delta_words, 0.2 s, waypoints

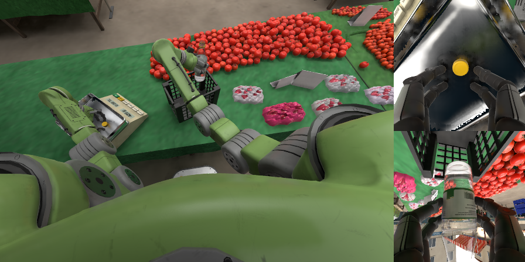R 19 514 580, 57 65 50, -65 -1 76, 52, tips 18 -34 146, 18 33 146, -18 32 146, -18 -34 146. L -558 692 315, 0 100 1, 16 1 -99, 53, tips 18 35 148, 18 -34 147, -18 -31 147, -18 31 147. Camera 1540, 0 93 37, 100 0 0

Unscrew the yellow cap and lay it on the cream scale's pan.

R left 1 down 15 close 15t500535486i501451476m501452476r501550477 L up 8 near 2 tipaway 0 open 16t500508499i500492499m500493500r500510500
